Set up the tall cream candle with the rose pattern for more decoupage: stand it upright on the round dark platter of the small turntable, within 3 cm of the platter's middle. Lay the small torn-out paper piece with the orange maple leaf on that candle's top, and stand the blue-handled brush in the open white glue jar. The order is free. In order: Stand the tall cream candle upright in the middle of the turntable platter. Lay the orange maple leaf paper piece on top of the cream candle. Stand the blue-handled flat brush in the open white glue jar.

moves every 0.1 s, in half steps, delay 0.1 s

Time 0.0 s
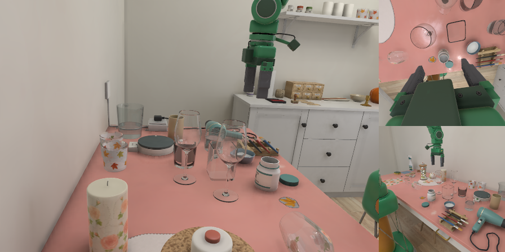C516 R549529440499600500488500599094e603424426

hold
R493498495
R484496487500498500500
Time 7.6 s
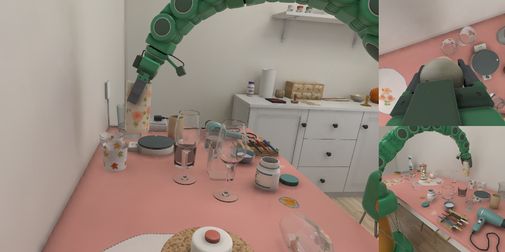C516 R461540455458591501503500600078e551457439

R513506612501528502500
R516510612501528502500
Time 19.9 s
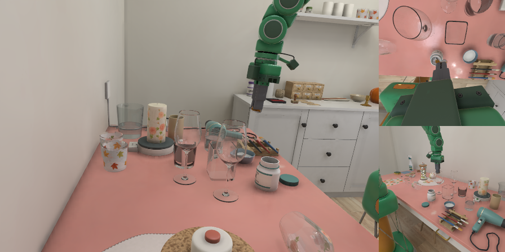C516 R552541450492600496468501595002e607430442

R417484578501532507500
R412488579501532507500
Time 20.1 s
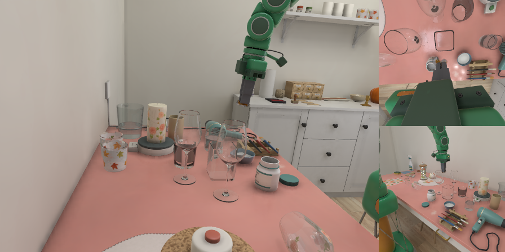C516 R543539458488599497480501598002e603431446

R413490576502532509500
R411496575502532509500
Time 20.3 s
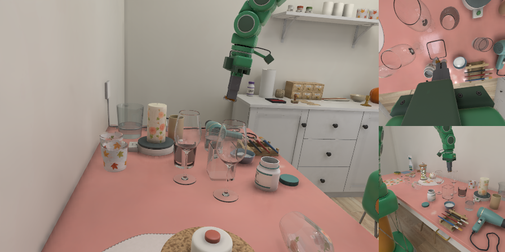C516 R534537467486599498492501600002e597433450

R410496573502532506500
R408504570503530503500
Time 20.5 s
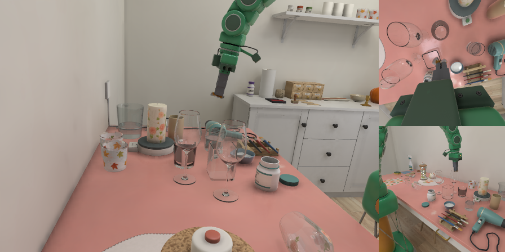C516 R525536475483599500503500600002e590436453

R405504567503530503500
R407510563503528503500
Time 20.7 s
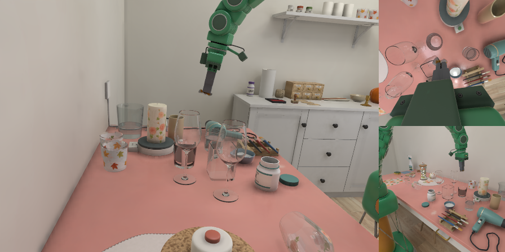C516 R515536483483599502515500599002e582440456

R408510562503526503500
R415514554501524502500
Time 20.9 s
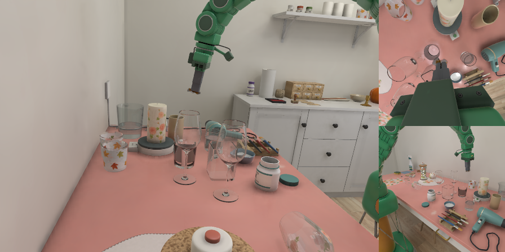C516 R506537490483598504525500597002e573445459

R421516546501522502500
R426516542501520502500
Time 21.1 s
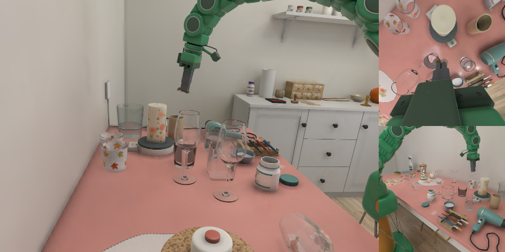C516 R497538496484598506534500594002e564451461

R434522537500516500500
R440528535500514500500e445566525
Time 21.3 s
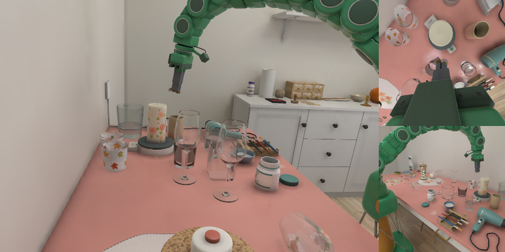C516 R489539500484598507540500591002e557458463

R446532530501512502500
R460548521
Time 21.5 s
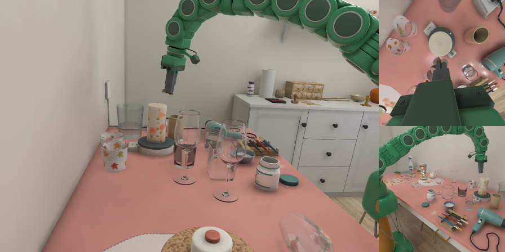C516 R483541504485599508545500589002e551465466

R472548510
R485540504
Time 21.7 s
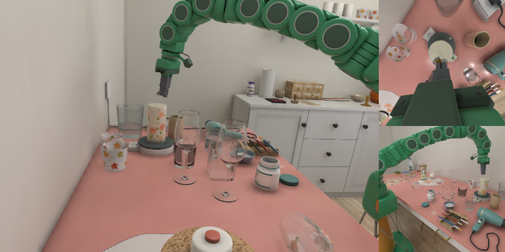C516 R478546507485599508548500588002e546472468

R496522501
R502510499
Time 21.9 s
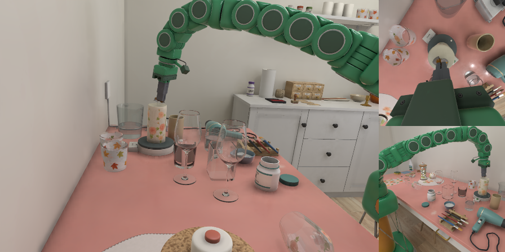C516 R476551508485598509548500588002e545476469

R502502499500502500500
hold
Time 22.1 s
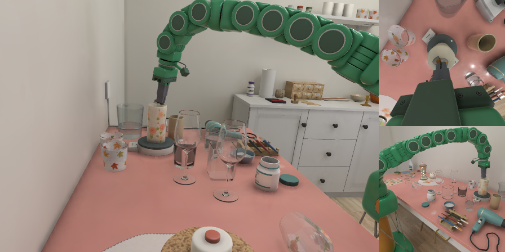C516 R477552508485598509548500588002e545476469

hold
hold
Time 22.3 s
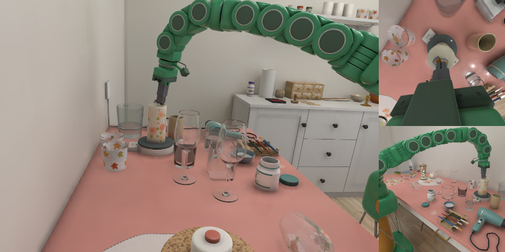C516 R477552507485598509548500588002e545476469

R500498500500500500528
hold
hold
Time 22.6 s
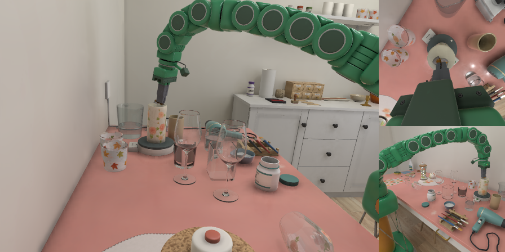C516 R477552507485598509548500588003e545476469

R500500500
hold
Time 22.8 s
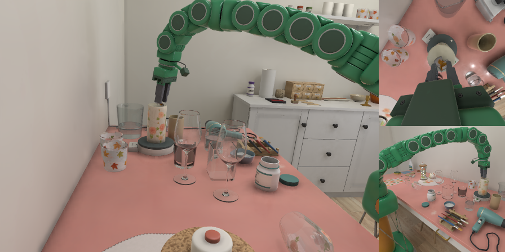C516 R477552507485598509548500588029e545476469

hold
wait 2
R503486497
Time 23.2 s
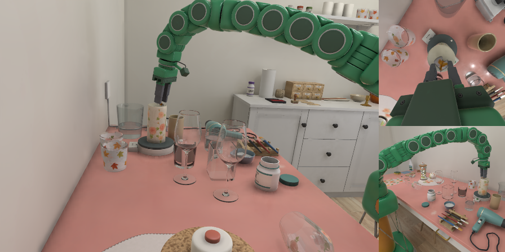C516 R477552507485598509548500588030e545476469

R509472495500500500496
R525452487
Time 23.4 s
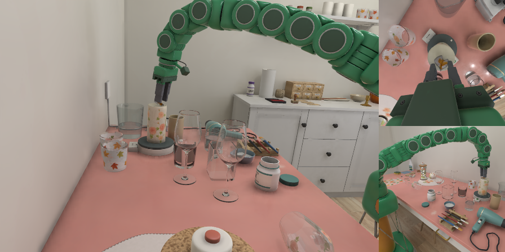C516 R477550507485598509548500588030e545475468

R546442477
R562452474499504498500
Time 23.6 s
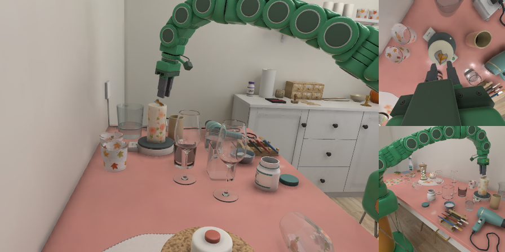C516 R480545505485598509548500588026e548470467

R570464478499508498500
R582482483497512497500
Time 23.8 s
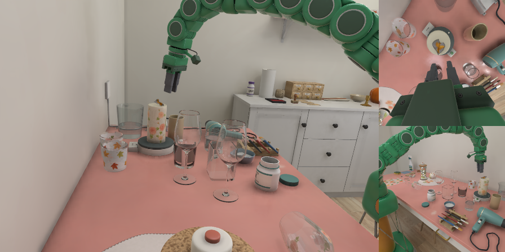C516 R487540503485598509550500587026e553462465

R599496490499518496500
R610508496499524496500
